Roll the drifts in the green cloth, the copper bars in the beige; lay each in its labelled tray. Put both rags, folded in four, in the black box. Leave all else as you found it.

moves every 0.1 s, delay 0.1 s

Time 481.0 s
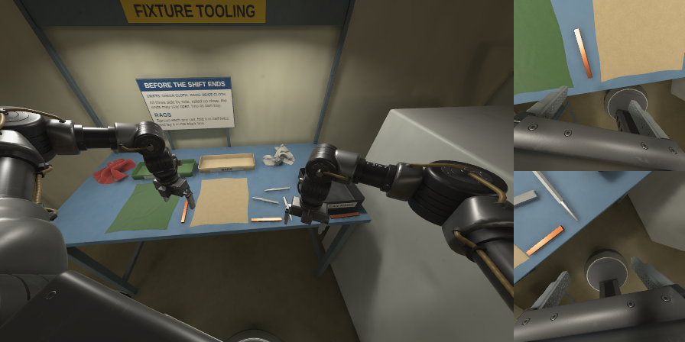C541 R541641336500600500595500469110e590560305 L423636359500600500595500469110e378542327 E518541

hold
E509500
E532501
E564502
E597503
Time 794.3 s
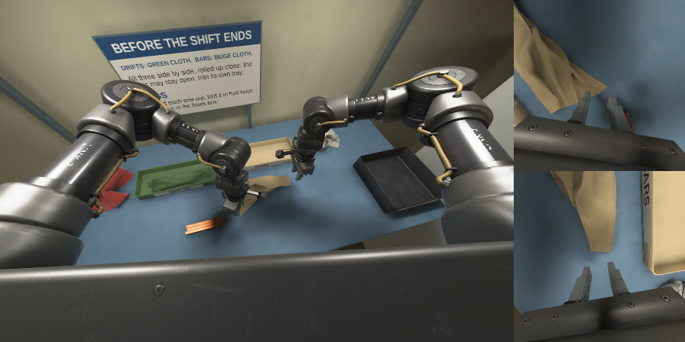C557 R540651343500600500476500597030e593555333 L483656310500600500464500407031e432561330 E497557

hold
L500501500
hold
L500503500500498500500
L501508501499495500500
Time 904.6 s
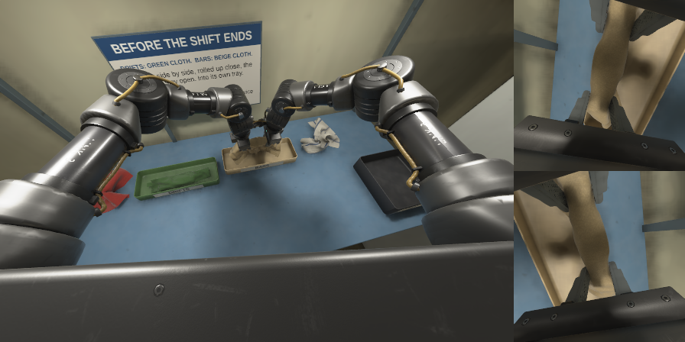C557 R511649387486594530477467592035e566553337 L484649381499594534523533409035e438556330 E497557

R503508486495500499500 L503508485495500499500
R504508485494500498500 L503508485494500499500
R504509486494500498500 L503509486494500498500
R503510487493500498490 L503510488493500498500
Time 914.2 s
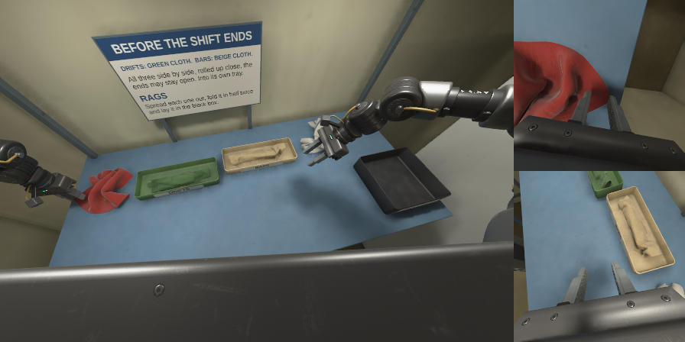C557 R544624344443582496486495599043e631546310 L318662322499600500401499484030e350559279 E497557

L499510498
L499508500
L499507499
L500506500
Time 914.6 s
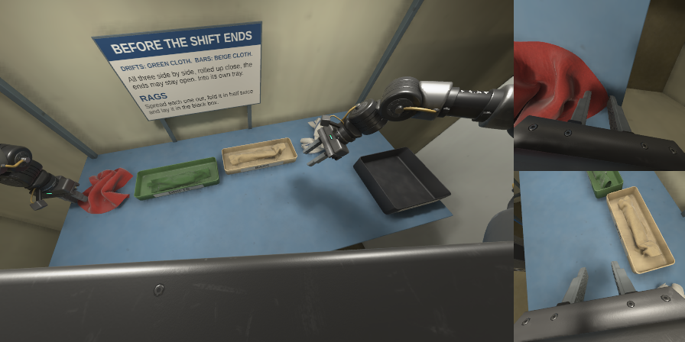C557 R544624344443582496486495599043e631546310 L318665321500600500401500484030e351561280 E497557

L500505500
L500504500
L500503500500500500493
hold
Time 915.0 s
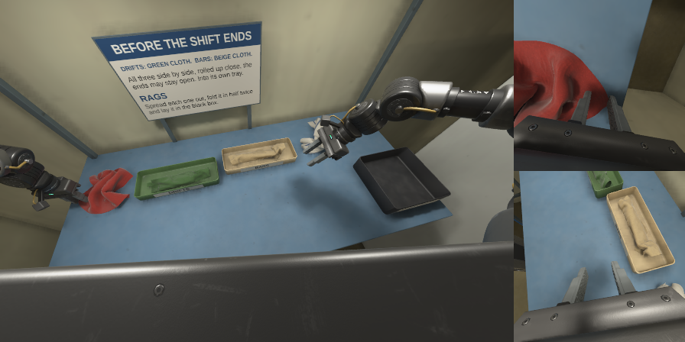C557 R544624344442582496486495599043e630546310 L317666321499600500401499484030e351562280 E497557

hold
hold
L500503500500500500495
hold
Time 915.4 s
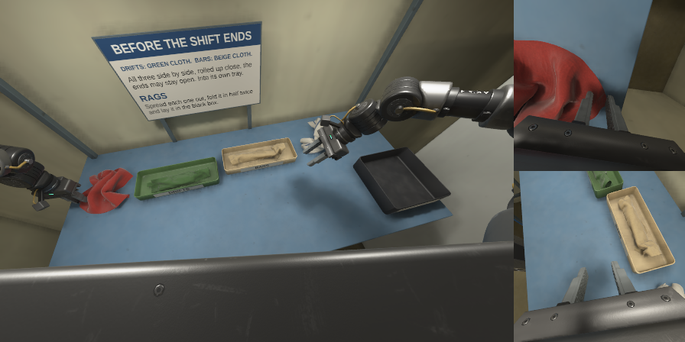C557 R544624344442582496486495599043e630546310 L317666321499600500401499484019e351562280 E497557

L500503499500500500495
hold
hold
L499503500500500500496
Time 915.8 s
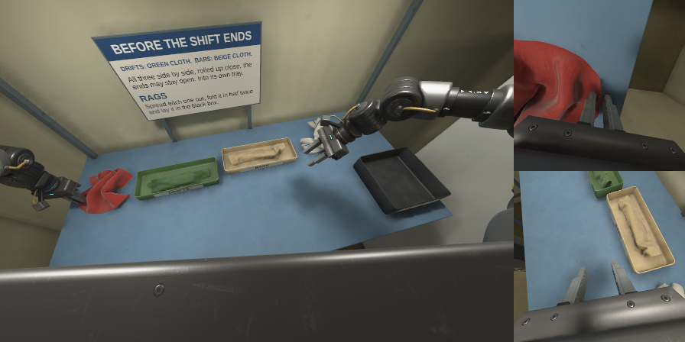C557 R544624344442582496486495599043e630546310 L317666321499600500401499484014e351562280 E497557

hold
hold
L500503500500501500497
hold
